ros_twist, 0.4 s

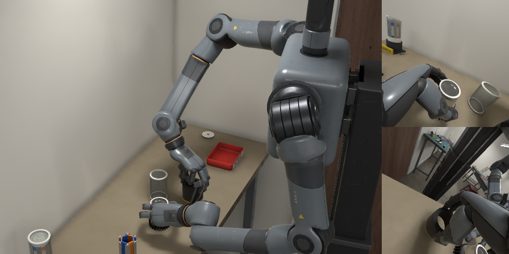R 376 -125 89, -2 2 -100, -92 38 2, 59, tips 16 9 124, 27 85 125, 6 85 124, -14 42 56. L 445 2 66, 36 -74 -56, -90 -44 0, 72, tips 17 -2 124, 28 -90 125, 6 -91 125, -13 -41 67. Camera 0 1388 1198, 22 -84 -50, -96 -26 3

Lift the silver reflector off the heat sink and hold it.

right_twist: {linear: {x: -0.003, y: -0.005, z: -0.081}, angular: {x: 0.00, y: -0.02, z: 0.15}}
right_gripper: {position: 0.045}
right_thumb: {thumb_x: 0.000, thumb_y: 0.000, thumb_z: 0.000}
right_index: {index_x: 0.000, index_y: 0.000, index_z: 0.000}
right_middle: {middle_x: 0.000, middle_y: 0.000, middle_z: 0.000}
right_ring: {ring_x: 0.000, ring_y: 0.000, ring_z: 0.000}
left_twist: {linear: {x: 0.000, y: 0.000, z: 0.000}, angular: {x: 0.00, y: 0.00, z: 0.00}}
left_gripper: {position: 0.071}
left_thumb: {thumb_x: 0.000, thumb_y: 0.000, thumb_z: 0.000}
left_index: {index_x: 0.000, index_y: 0.000, index_z: 0.000}
left_middle: {middle_x: 0.000, middle_y: 0.000, middle_z: 0.000}
left_ring: {ring_x: 0.000, ring_y: 0.000, ring_z: 0.000}
